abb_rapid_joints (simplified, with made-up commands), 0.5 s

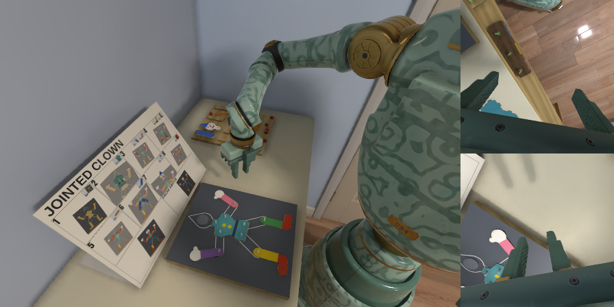R joints 2 71 -16 127 94 -103 -18, 316 -370 81, 0 0 -100, -100 -1 0, 29. L joints 106 33 -111 115 -114 86 -124, 412 119 178, 0 0 -100, 0 100 0, 110. Torso joints 337. Base. Camera 596 7 603, -39 -61 -69, -85 53 1
T_ROB_R: MoveAbsJ [1.5,71.4,-16.0,127.5,94.2,-102.7,-18.1], v10, fine, tool0;
T_ROB_R: g_MoveTo 29.2;
T_ROB_L: MoveAbsJ [106.4,32.6,-110.7,115.0,-114.2,86.2,-124.3], v10, fine, tool0;
T_ROB_L: g_MoveTo 110.0;
Set_torso [336.8];
Set_base [0.0,0.0,0.0];

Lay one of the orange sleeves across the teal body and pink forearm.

T_ROB_R: MoveAbsJ [-15.8,103.4,-19.6,129.4,85.5,-57.9,-18.0], v300, fine, tool0;
T_ROB_L: MoveAbsJ [106.5,32.5,-110.7,115.0,-114.2,86.2,-124.2], v10, fine, tool0;
Set_base [0.0,0.1,0.0];
